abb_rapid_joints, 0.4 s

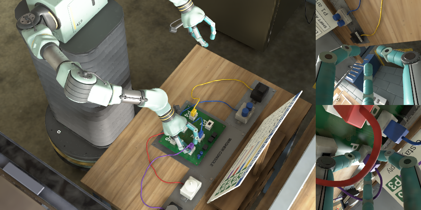R joints 102 22 -128 79 -127 49 -118, 721 -169 50, 62 0 -79, 79 2 62, 32, tips 0 -25 147, 21 11 146, -21 11 146. L joints 129 38 -127 122 -130 68 -108, 557 188 199, 62 -2 -78, -78 -1 -62, 35, tips 0 26 147, 22 -13 147, -21 -13 147. Torso joints 367. Base. Camera 1160 -918 1701, -33 42 -84, 81 58 -2
T_ROB_R: MoveAbsJ [102.2,22.3,-127.8,79.0,-126.6,48.5,-117.8], vmax, fine, tool0;
T_ROB_R: g_MoveTo 32.5;
T_ROB_R: Set_thumb [0.0,-24.6,146.5];
T_ROB_R: Set_index [21.4,11.2,146.4];
T_ROB_R: Set_middle [-21.5,10.7,146.2];
T_ROB_L: MoveAbsJ [129.0,38.1,-127.4,121.9,-130.4,68.2,-108.3], vmax, fine, tool0;
T_ROB_L: g_MoveTo 34.5;
T_ROB_L: Set_thumb [0.0,25.5,147.0];
T_ROB_L: Set_index [21.9,-12.6,146.7];
T_ROB_L: Set_middle [-21.5,-12.8,146.6];
Set_torso [367.2];
Set_base [0.0,0.0,0.0];

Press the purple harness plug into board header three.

T_ROB_R: MoveAbsJ [107.5,24.3,-128.0,85.5,-126.3,51.8,-117.3], vmax, fine, tool0;
T_ROB_R: g_MoveTo 35.5;
T_ROB_R: Set_thumb [0.0,-25.8,146.7];
T_ROB_R: Set_index [22.3,13.0,147.0];
T_ROB_R: Set_middle [-22.9,14.7,146.7];
T_ROB_L: MoveAbsJ [129.1,38.2,-127.4,122.0,-130.4,68.2,-108.3], vmax, fine, tool0;
T_ROB_L: g_MoveTo 34.3;
T_ROB_L: Set_thumb [0.0,25.7,146.9];
T_ROB_L: Set_index [22.5,-13.1,146.6];
T_ROB_L: Set_middle [-21.4,-12.8,146.6];
Set_base [0.0,-0.1,0.0];
